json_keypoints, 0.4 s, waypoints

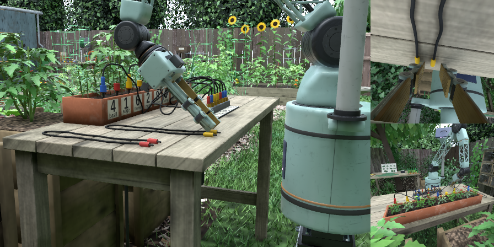R 341 170 38, -71 -1 -70, 1 -100 0, 39. Camera 20 1204 228, 35 -92 -18, -93 -36 1
{"arm": {"points": [425.9, 171.4, 122.7, 340.2, 199.6, 38.2, 341.0, 140.8, 38.2]}}

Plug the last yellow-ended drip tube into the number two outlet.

{"arm": {"points": [425.4, 171.2, 112.8, 340.5, 193.8, 27.7, 341.1, 146.4, 27.7]}}
